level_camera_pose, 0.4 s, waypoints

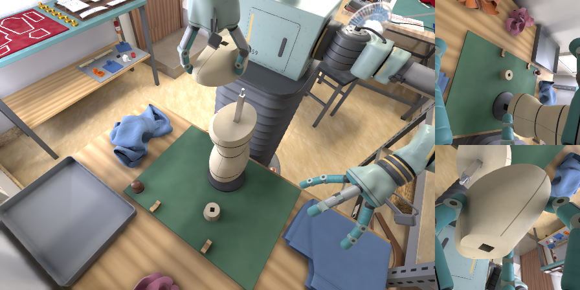R 6 274 424, 2 98 17, -88 -6 47, 95, tips 0 -63 146, 47 27 147, -42 25 147. L 255 460 153, -71 64 -31, -58 -77 -25, 142, tips 0 88 143, 76 -43 144, -76 -43 144. Base. Camera 767, 5 82 58, 100 -6 0
R502568356502598517412494547095t500500500i500500500m500500500 L564615288429564469442423475142t500500500i500500500m500500500 B500500500

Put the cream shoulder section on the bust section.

R514570347502598518410494544080t500532497i476475494m520477493 Lt500500501i501499500
